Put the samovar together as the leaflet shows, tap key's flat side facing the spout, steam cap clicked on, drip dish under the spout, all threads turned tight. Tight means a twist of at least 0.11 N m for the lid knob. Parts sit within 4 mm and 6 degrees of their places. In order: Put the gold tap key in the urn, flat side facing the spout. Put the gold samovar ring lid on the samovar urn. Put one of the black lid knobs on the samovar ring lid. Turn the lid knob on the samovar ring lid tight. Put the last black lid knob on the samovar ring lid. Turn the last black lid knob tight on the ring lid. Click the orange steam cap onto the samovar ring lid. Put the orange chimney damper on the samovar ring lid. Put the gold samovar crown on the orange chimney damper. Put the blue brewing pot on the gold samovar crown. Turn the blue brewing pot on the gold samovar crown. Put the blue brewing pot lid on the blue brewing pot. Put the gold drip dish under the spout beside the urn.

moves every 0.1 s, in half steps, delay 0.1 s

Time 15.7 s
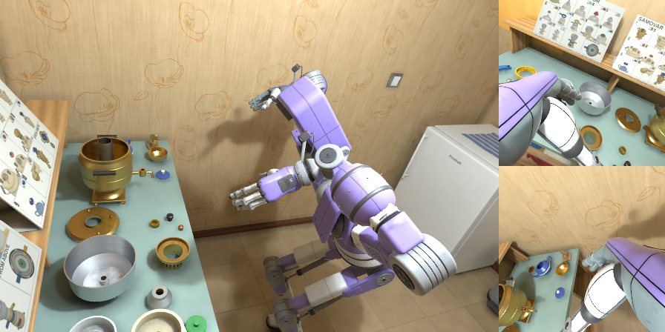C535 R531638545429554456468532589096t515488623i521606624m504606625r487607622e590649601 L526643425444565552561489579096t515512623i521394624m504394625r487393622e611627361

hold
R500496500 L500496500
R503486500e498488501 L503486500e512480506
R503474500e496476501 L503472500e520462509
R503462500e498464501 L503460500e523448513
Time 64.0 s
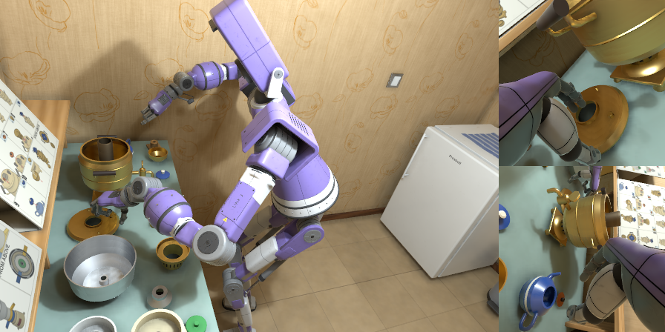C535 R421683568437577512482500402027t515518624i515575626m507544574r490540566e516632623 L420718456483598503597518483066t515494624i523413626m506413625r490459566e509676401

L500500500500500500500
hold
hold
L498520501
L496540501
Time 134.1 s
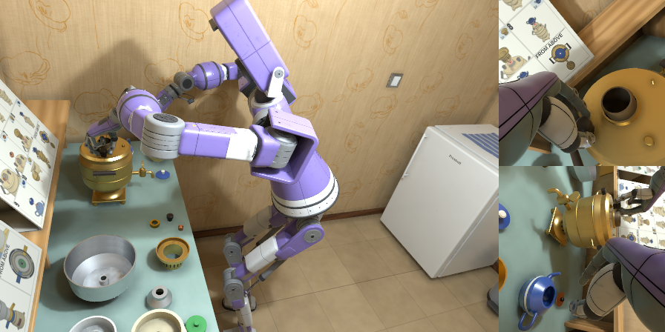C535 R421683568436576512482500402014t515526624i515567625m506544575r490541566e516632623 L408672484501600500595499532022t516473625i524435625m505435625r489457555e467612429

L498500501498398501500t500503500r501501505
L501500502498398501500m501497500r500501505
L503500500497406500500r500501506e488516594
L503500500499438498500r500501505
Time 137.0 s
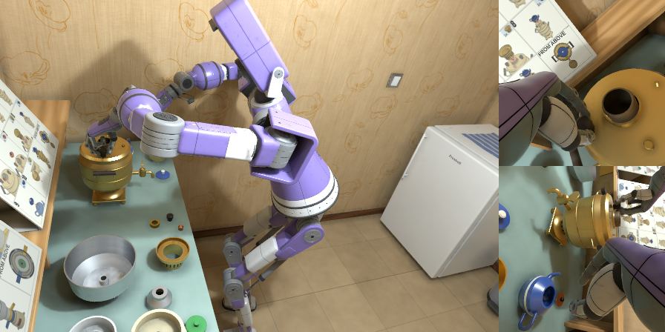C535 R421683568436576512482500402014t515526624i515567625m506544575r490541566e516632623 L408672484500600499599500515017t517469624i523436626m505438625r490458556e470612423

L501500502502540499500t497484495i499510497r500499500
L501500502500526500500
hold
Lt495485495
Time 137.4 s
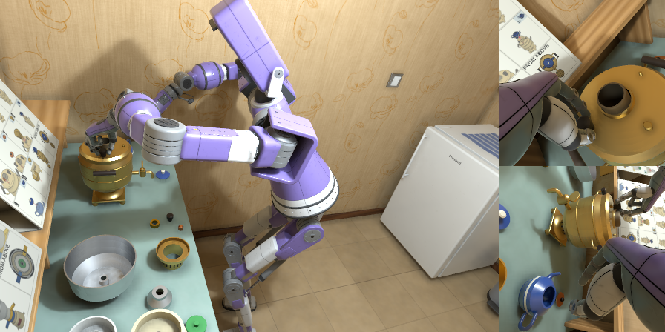C535 R421683568436576512482500402014t515526624i515567625m506544575r490541566e516632623 L408672484500600499600500496016t518469624i524436626m505438625r490457556e471613419

hold
Lt496488496i499508498m501505498
Lt498496499i500503499m500502499
Lt500501500i500499500m500499500
Lt500501500i500499500m500499500
Lt500502500i500498500m500498500
Lt500502500i500498500m500498500
Lt499506500i500495500m500494500r500501501
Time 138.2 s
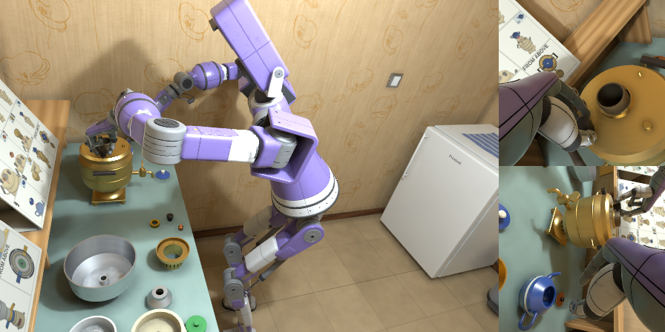C535 R421683568436576512482500402014t515526624i515567625m506544575r490541566e516632623 L408672485500600499600499496022t519471624i524434626m505435625r490457556e471613419

Lt498506500i499495500m501492500r500501505
Lt497505500m501494500r500503507
Lm501498500r500502507
Lr500501505
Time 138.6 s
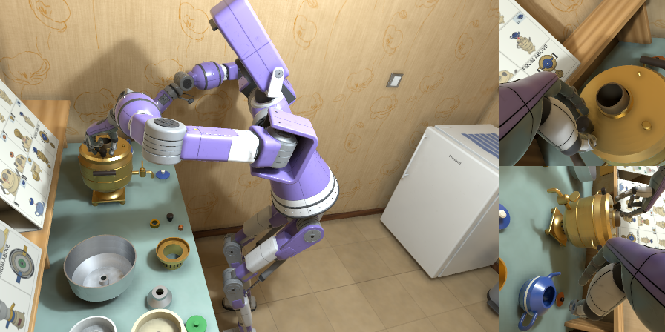C535 R421683568436576512482500402014t515526624i515567625m506544575r490541566e516632623 L408672485500600499600499496034t516477624i523429626m506428625r490460563e471613419

Lr500500503
hold
Lr500500501
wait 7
L500500500500478500500
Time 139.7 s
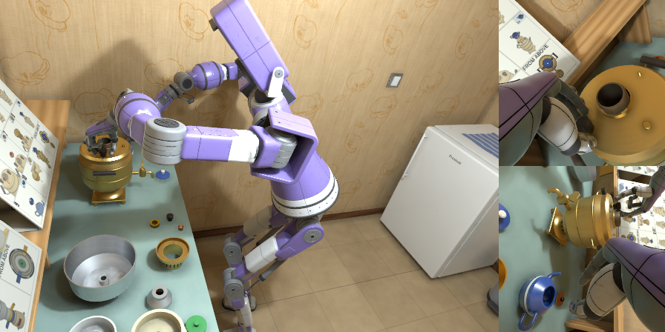C535 R421683568436576512482500402014t515526624i515567625m506544575r490541566e516632623 L408672485500600499600500496034t516478624i523429626m506429625r490460566e471613419

L500500500500454500500
L498500501500428500500e479490557
L496500501500410500500
L496498501498400501500
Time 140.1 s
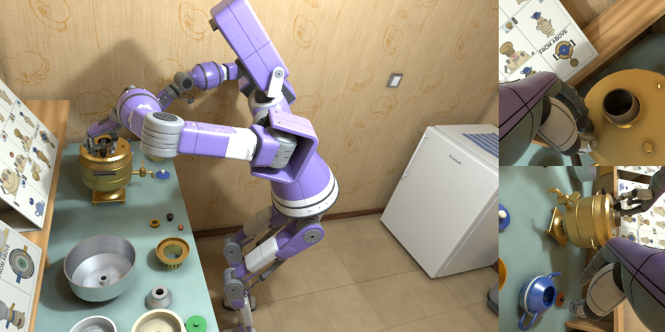C535 R421683568436576512482500402014t515526624i515567625m506544575r490541566e516632623 L408672484501600500591499541034t516478624i523429626m506429625r490460566e467612429

L498500501497406500500e478508591
L498500501497438500500
L500500500
L502500499500496500500
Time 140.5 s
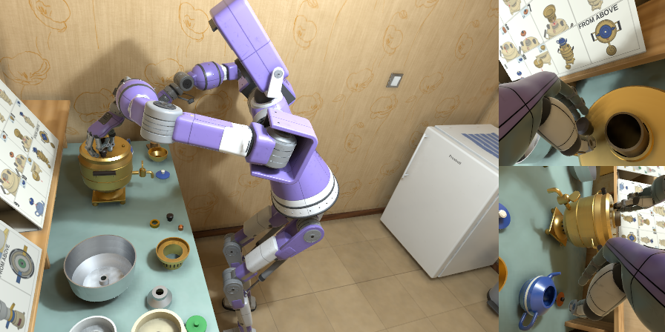C535 R421683568436576512482500402014t515526624i515567625m506544575r490541566e516632623 L407672485501600500564500577034t516478624i523429626m506429625r490460566e464614441

hold
hold
Lt499497500i500504500m500503500
Lt499495500i500506500m500505500
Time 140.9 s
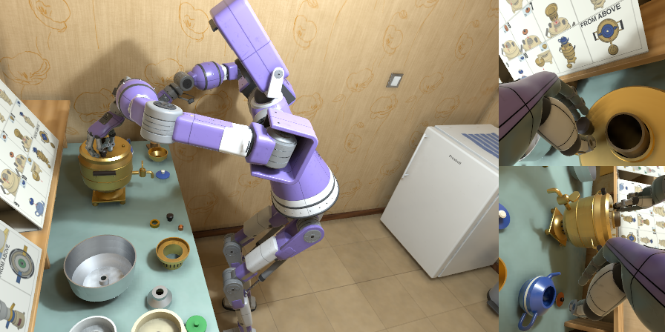C535 R421683568436576512482500402014t515526624i515567625m506544575r490541566e516632623 L408672485501600500564500577033t515477624i523429626m506429625r490460566e464614441

Lt500495500i500506500m500505500
Lt500495500i500506500m500505500
Lt500495500i500506500m500505500
Lt500498500i500506500m500505500
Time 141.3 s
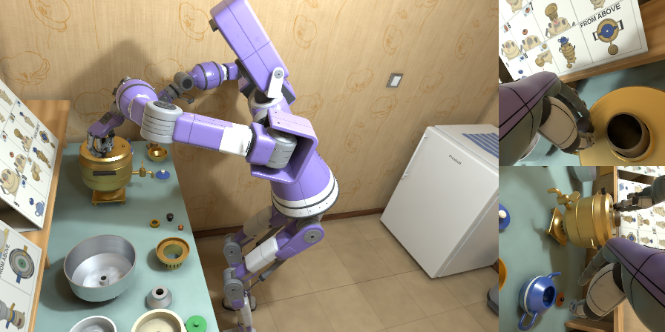C535 R421683568436576512482500402014t515526624i515567625m506544575r490541566e516632623 L408672485501600500564500577021t515472625i523437626m506436625r490460566e464614441

Lt500501500i500502500m500505500
Lt500494498i500504498m500502499
Lt501485495i499508497m500505497r500500498
Lt502477493i498511496m499508496r500500497
Lt502477493i498511496m499509496
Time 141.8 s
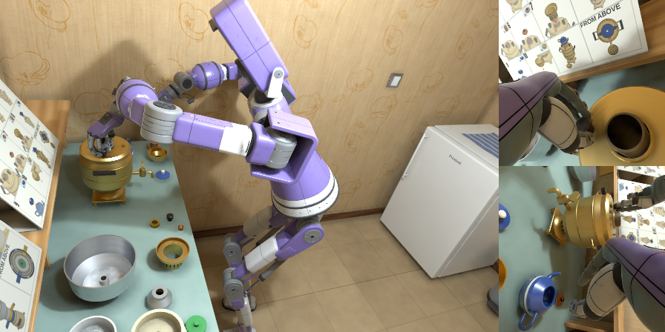C535 R421683568436576512482500402014t515526624i515567625m506544575r490541566e516632623 L408672485501600500564500577017t515470624i524439626m506438625r490460564e464614441

Lr500500497
Li498512496r500500497
L499500498500502500500
L500500500500506500500r500500497
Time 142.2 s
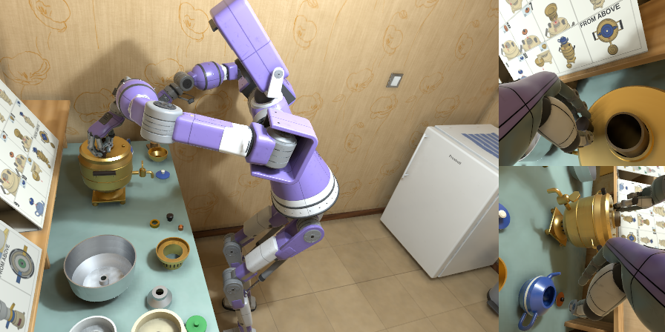C535 R421683568436576512482500402014t515526624i515567625m506544575r490541566e516632623 L407672485501600500564500577017t515470624i524439625m506438625r490460561e464614441

L500500500500520500500
L500500500500534500500
L500500500500542500500t502479493r500499498
L500500500500542500500e510490461
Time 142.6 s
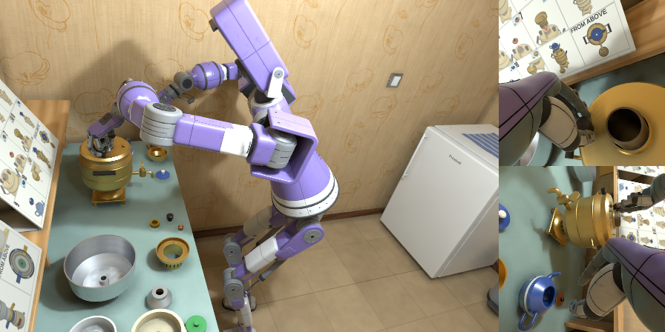C535 R421683568436576512482500402014t515526624i515567625m506544575r490541566e516632623 L407672485501600500578500562016t518469624i524438626m505438625r490459558e465613436

L500500500500542500500t498480493r500499498
L501500502500542500500
L501500502502544499500
L501500502502544499500t495480493i498514495r500498499
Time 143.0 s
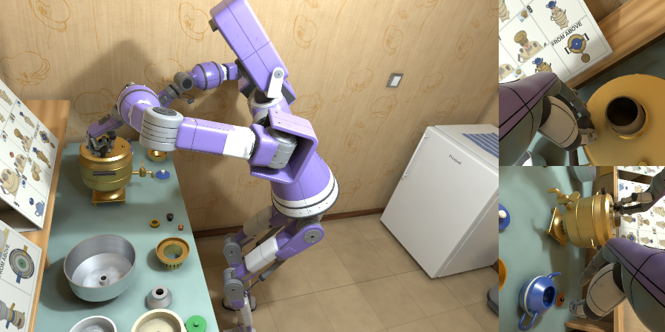C535 R421683568436576512482500402014t515526624i515567625m506544575r490541566e516632623 L407672484501600499593500536016t520469624i524437626m505439625r490458556e467612428

L501500502500542500500
L501500502500542500500t493481493e514496466
L501500502502542499500
L501500502503540500500
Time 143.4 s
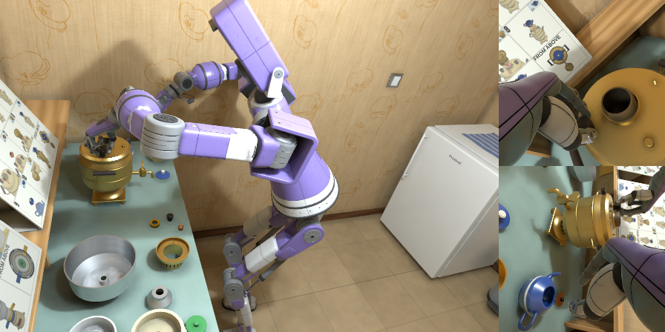C535 R421683568436576512482500402014t515526624i515567625m506544575r490541566e516632623 L407672484501600499600499507015t520468624i524437626m505439625r490456555e470612422

L501500502501526502500t491481493
L501498502500512500500
Lt489482493
hold
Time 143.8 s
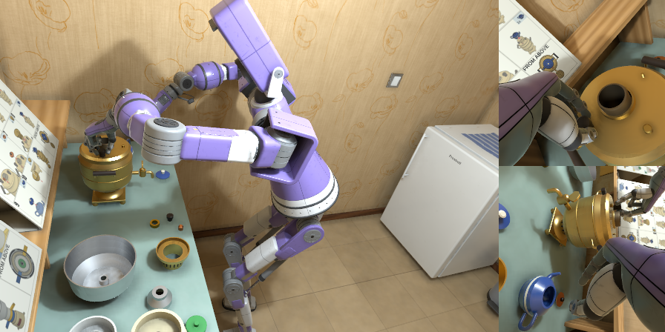C535 R421683568436576512482500402014t515526624i515567625m506544575r490541566e516632623 L407672484501600499600499496015t521468624i524437626m505439625r490456555e471613419

Lt495487496i498511497m501506498
Lt497496499i499504499m501502499
Lt500501500i500499500m500499500
Lt499501500i500499500m500499500
Lt499502500i500499500m500498500
L501500502t499502500i500498500m500498500
Lt499506500i500494499m500495499r500501502
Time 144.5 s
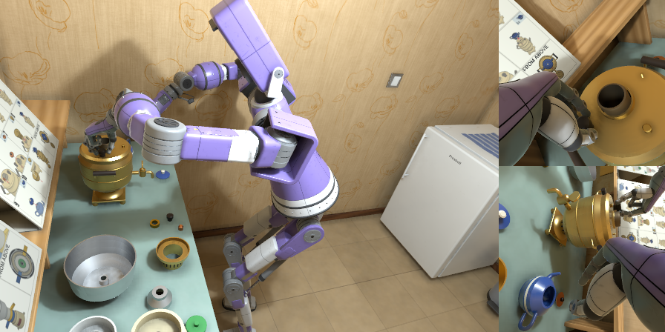C535 R421683568436576512482500402014t515526624i515567625m506544575r490541566e516632623 L408672485501600500600499495020t521470624i524434626m504436625r490456555e471613419

Lt497507500i500493499m501492500r500501505
Lt495506500i500495499m501492500r500501505
Li500498500m502496500r500501505
Lt497501500m501500500r500501505
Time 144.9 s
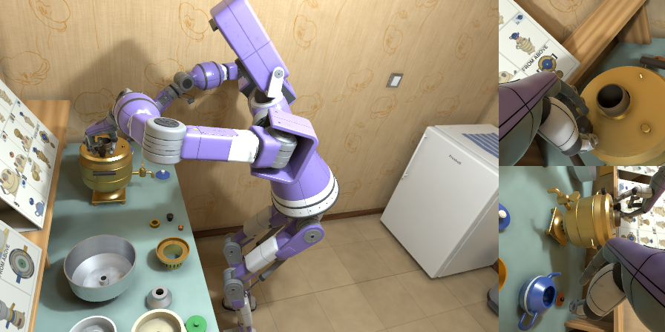C535 R421683568436576512482500402014t515526624i515567625m506544575r490541566e516632623 L408672485501600500600499495034t517477624i524428625m506427625r490458561e471613419

Lr500501504
Li500501500r500501503
Lt499500500r500501502
hold
R502500496 L500496500
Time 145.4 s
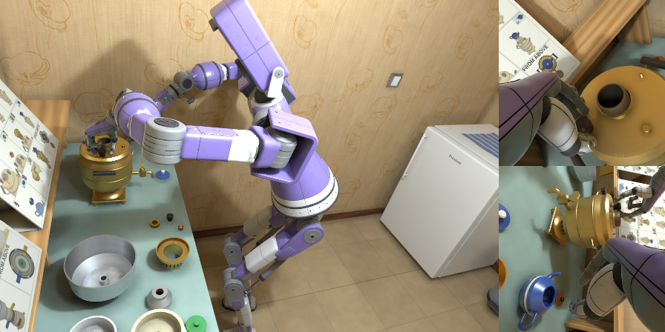C535 R421683568436576512482500402014t515526624i515567625m506544575r490541566e516632623 L408672485501600500600499496034t515477624i524429625m506429625r490460566e471613419

R513506477499500493500 L500478500
R525514454497500487500 L496458495501504502500
R539520430497502480500 L487458474501514504500
R548526416494502474500 L477472452502524509500
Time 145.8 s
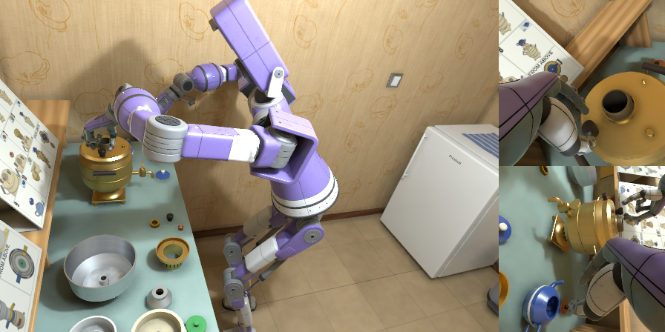C535 R425685562441580511482500402014t515526624i515567625m506544575r490541566e515634623 L407666484500600500600500493034t515477624i524429625m506429625r490460566e471612418

R550528406495502471500 L469486435502530512500e532508441
R550528406495502471500 L468496434503534513500e534514443
R553528406495502471500 L474502439506534513500e533522445
R553530406493502472500 L482508443506534513500e536528446
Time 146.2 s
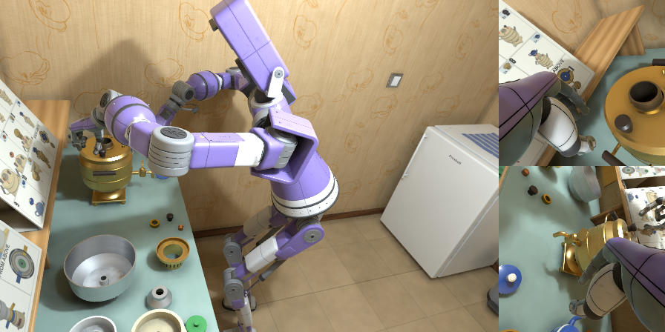C535 R438692540461592509480501402014t515526624i515567625m506544575r490541566e505645617 L400664470491600503595510469034t515477624i524429625m506429625r490460566e479614405

R552532405493502472500 L492514445507532515500e537526450
R550534406493502472500 L500518449509530518500
R547536409493502472500 L512524454511530520500
R549546407493502469500 L523534456513530520500
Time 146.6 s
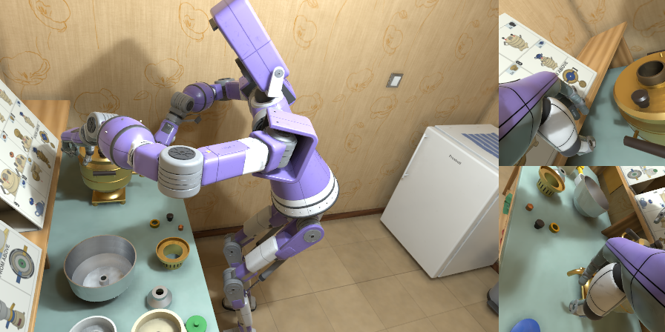C535 R449699520480598505479500402014t515526624i515567625m506544575r490541566e496657608 L400668460480597512583523450034t515477624i524429625m506429625r490460566e487620395

R544546414493502472500 L532536457516526520500
R539546423494500477500 L539540456517524522500
R529538441495500484500 L551544452519522523500
R519526459497500490500 L560542447519518523500
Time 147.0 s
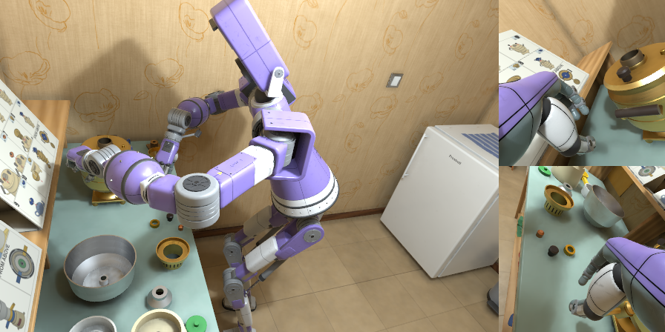C535 R457707506496600501478500402014t515526624i515567625m506544575r490541566e491666598 L406674453470592526570540441034t515477624i524429625m506429625r490460566e496628387

R509514480498500494500 L571538441520510522500
L580534436519504521500
L582524440514496517500
L577514449511494514500e597508477
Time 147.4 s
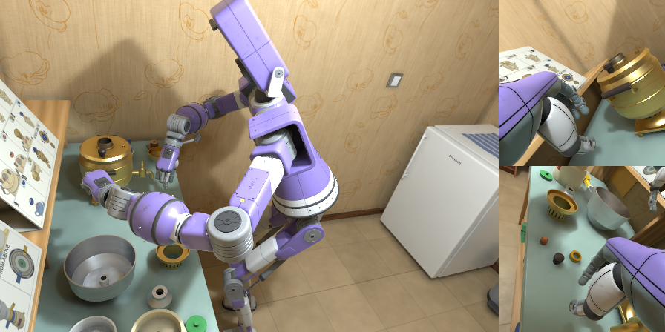C535 R459710502500600500478500402014t515526624i515567625m506544575r490541566e490669594 L422681439457581539560558445034t515477624i524429625m506429625r490460566e522642377

L563510463509494511500
L544508475508496507500
L527506486505498503500
hold
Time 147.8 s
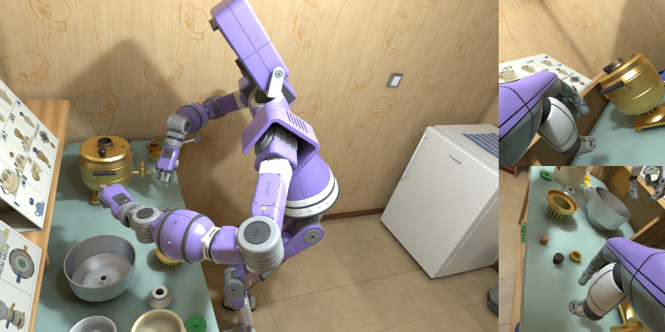C535 R459710502500600500478500402014t515526624i515567625m506544575r490541566e490670594 L432683433451577542558564450034t515477624i524429625m506429625r490460566e534642375

L502502499500500500500
hold
L500500500
Rt500498501i500503501m500499501
Rt500489502i500514502m499500513
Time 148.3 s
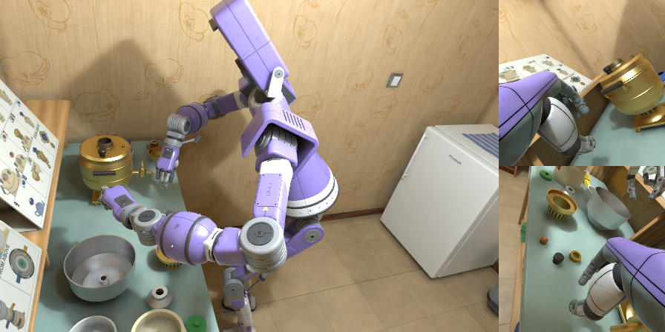C535 R459710502500600500478500402015t515526624i515568625m506544575r490541566e490670594 L432683433451577542558564450034t515477624i524429625m506429625r490460566e535642375

Rt500477502i502524502m498516537
Rt501472500i504528500m498544547
Rt501473497i508522498m500555534
Rt500482497i506515497m502546514
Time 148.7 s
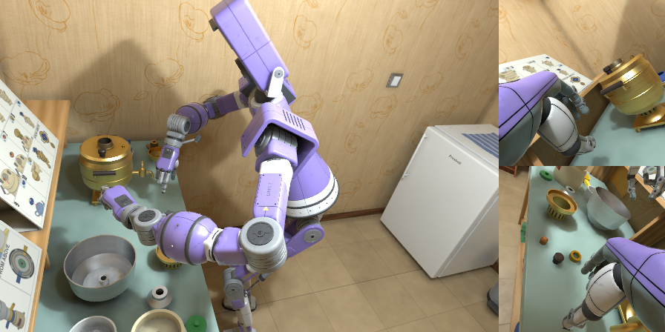C535 R459710502500600500478500402077t515497626i519598626m504581624r490541566e490670594 L432683433451577542558564450034t515477624i524429625m506429625r490460566e535642375

Ri505508498m502523502
Rm501511500
hold
hold
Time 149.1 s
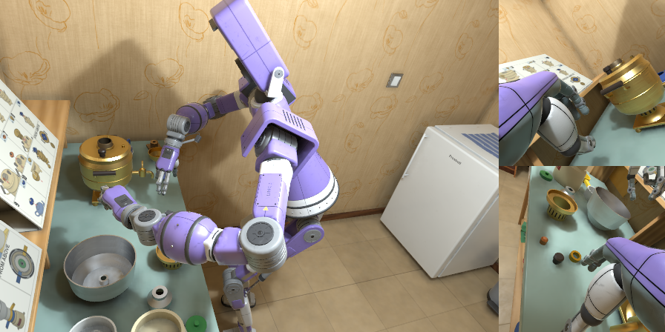C535 R459710502500600500478500402096t515488623i524606624m506606626r490541566e490670594 L432683433451577542558564450034t515477624i524429625m506429625r490460566e535642375

hold
B500500507
B500500522
B499500541
B499500555
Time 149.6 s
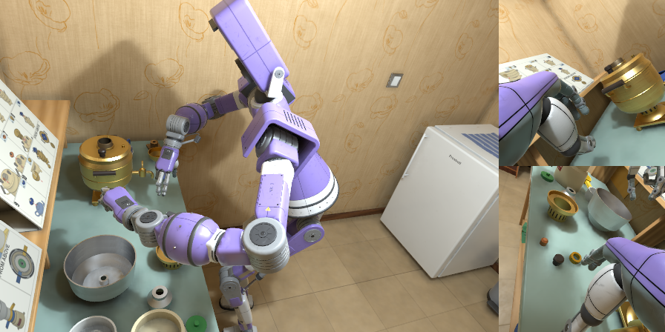C535 R459710498500600500482500402096t515488623i524606624m506606626r490541566e485670590 L435683428450577540560564452034t515477624i524429625m506429625r490460566e542642374

B499499563
B500499563
B500500555
B500500541
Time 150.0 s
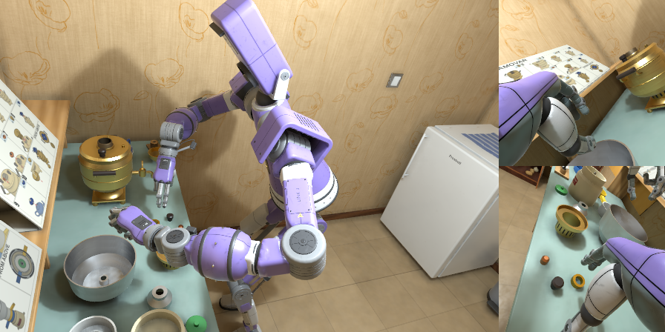C535 R461710482500600500499500400096t515488623i524606624m506606626r490541566e470670577 L450683409443577530567564464034t515477624i524429625m506429625r490460566e565642374

B499500521
hold
hold
hold
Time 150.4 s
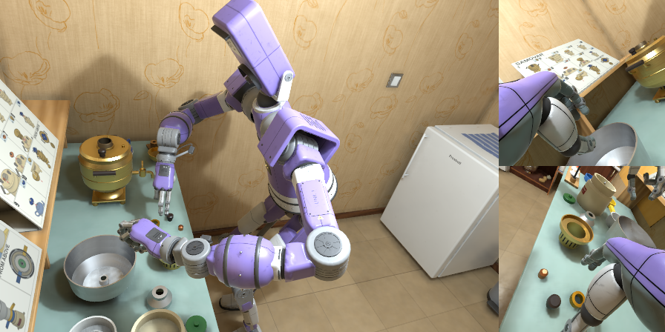C535 R463710477500600500505500400096t515488623i524606624m506606626r490541566e467670574 L455683403442577527569564468034t515477624i524429625m506429625r490460566e570642375

hold
hold
R500504500t500505501i500499500m500499499
R500508500t500512502i500493501m500493500
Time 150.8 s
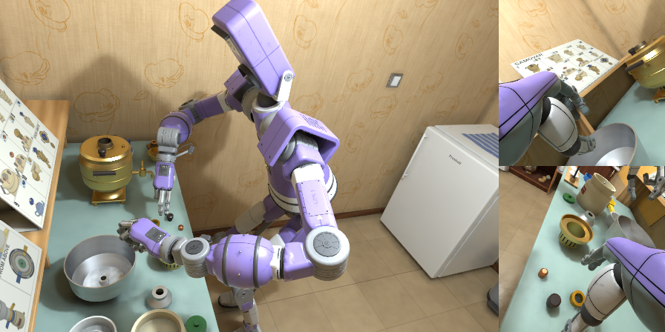C535 R462710477500600500505500400096t515488623i524606624m506606626r490541566e468670574 L455683403442577527569564468034t515477624i524429625m506429625r490460566e569642375

R500512500t500516501i500488501m500488500
R500512500t500513500i500486500m500487500
R501514502t500510500i500488500m500488500
R503516500t500511500i500488500m500488500
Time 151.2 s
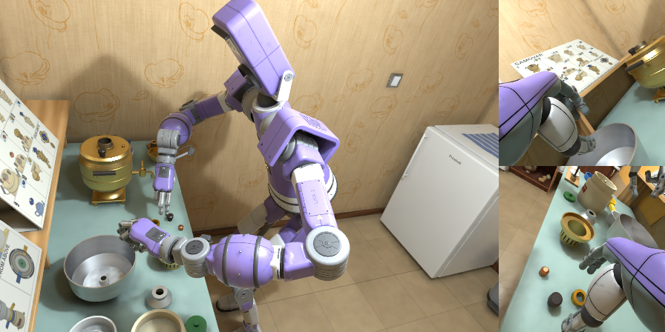C535 R462712477500600500505500400072t515505624i524591625m506593625r490541566e468670574 L455683403442577527569564468034t515477624i524429625m506429625r490460566e569642375

R501518502t500514500i500487500m500488500
R500516500t500512500i500488500m500488500
R500516500t500503500i500495500m500489500
R502514499t500502500i500495500m500495500
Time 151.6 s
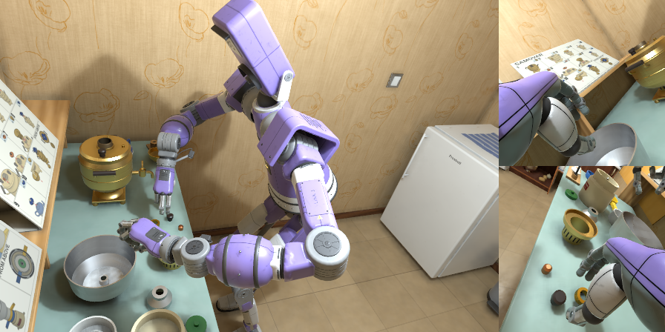C535 R463716477500600500505500400044t515519624i524576625m506578625r490541566e469672574 L455683403442577527569564468034t515477624i524429625m506429625r490460566e569642375

R500514500t500499500i500499500m500500499
R500512500t500505499i499496499m500499499r500500499
R500510500t500501500i500499500m500498500r500499500
R500508500t500502500i500499500m500499501
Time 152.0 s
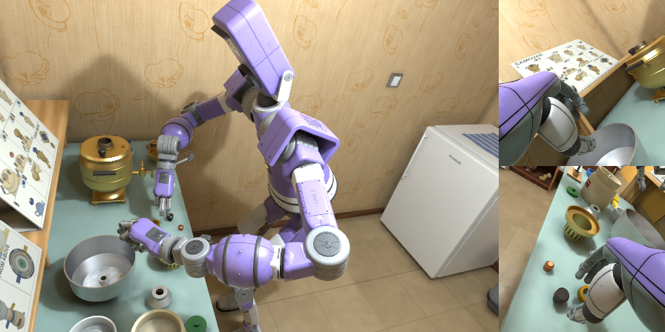C535 R463719477500600500505500400039t515520624i523573625m506575625r490541566e470672574 L455683403442577527569564468034t515477624i524429625m506429625r490460566e569642375

R500508500t500507499i500496500m500497500r500500498
R500506500t500502500i500499500m500499500r500501500
Rt500499500i500501500
Rr500500501
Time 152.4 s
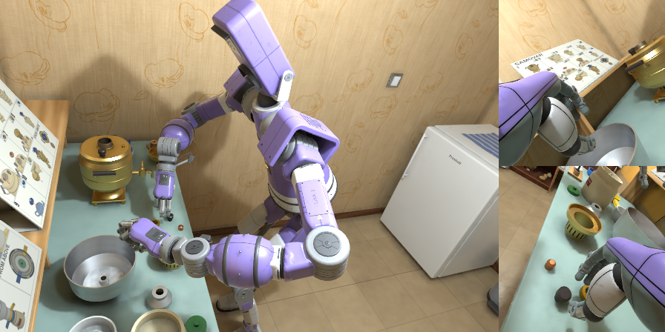C535 R463720477500600500505500400033t515524624i524571625m506573625r490540565e470673574 L455683403442577527569564468034t515477624i524429625m506429625r490460566e569642375

R500500500
hold
R503502500
R511516501
R521530501
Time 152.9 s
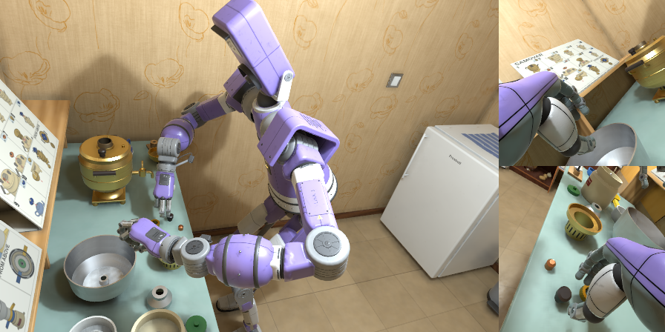C535 R463720477500600500505500400037t515521624i524573625m506573625r490540566e471673574 L455683403442577527569564468034t515477624i524429625m506429625r490460566e569642375

R518536501
R508534501
R503520500
R500508500
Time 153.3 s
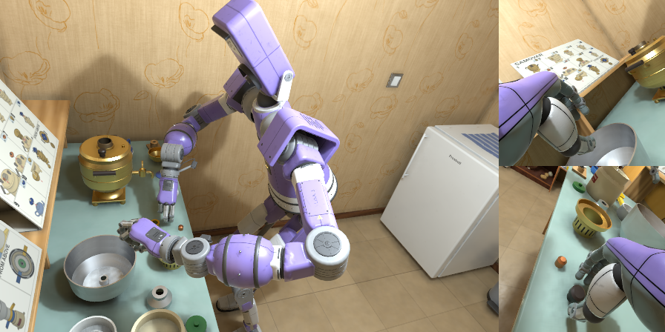C535 R466727477500600500505500400037t515521624i524573625m506573625r490540566e473676574 L455683403442577527569564468034t515477624i524429625m506429625r490460566e569642375

hold
hold
Rt500503500i500498500m500498500
Rt500505500i500496500m500496500
Ri500496500m500495500
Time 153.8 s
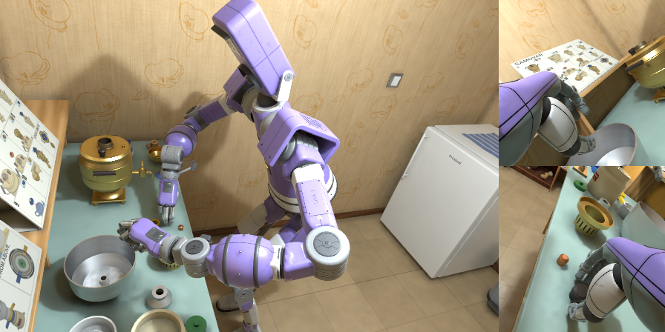C535 R466728477500600500505500400035t515522624i524572625m506572625r490540566e474676574 L455683403442577527569564468034t515477624i524429625m506429625r490460566e569642375

Rt500504500i500496500m500496500
Rt500503500i500496500m500496500
Rt500503500i500496500m500496500
Rt500504500i500496500m500496500
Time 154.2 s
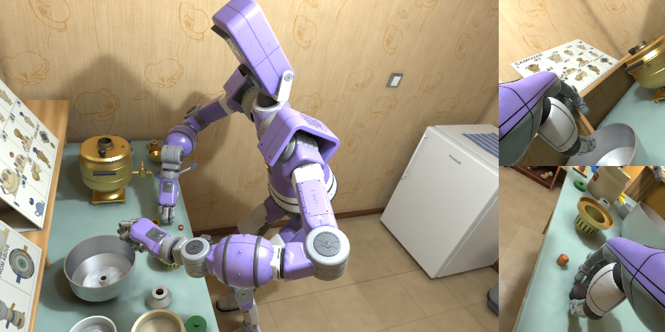C535 R466728477500600500505500400024t515527624i524567625m506566625r490540566e473676574 L455683403442577527569564468034t515477624i524429625m506429625r490460566e569642375

Rt500504500i500496500m500495500
Rt500499500i500496500m500495500
Rt500501500i499500500m500499500
Rt500508498i499498499m500498498r500500499
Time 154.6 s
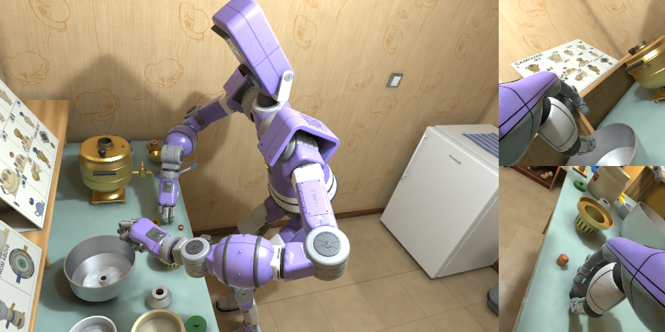C535 R466728477500600500505500400020t515527625i524563625m506562626r490540566e473676574 L455683403442577527569564468034t515477624i524429625m506429625r490460566e569642375

Rt501516496i499496499m500496498r500500497
Rt501518495i499492498m500493497
Rr500500497
Ri499491497m500491496r500500497
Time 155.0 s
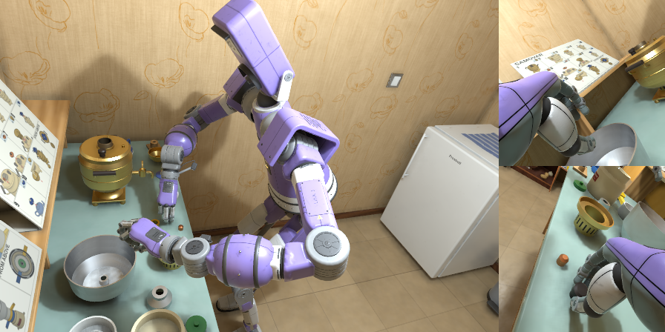C535 R466728477500600500505500400018t515531624i523563625m506564625r490540563e473676574 L455683403442577527569564468034t515477624i524429625m506429625r490460566e569642375

hold
Rr500500497
R500496500
R500474500t502517495r500501497
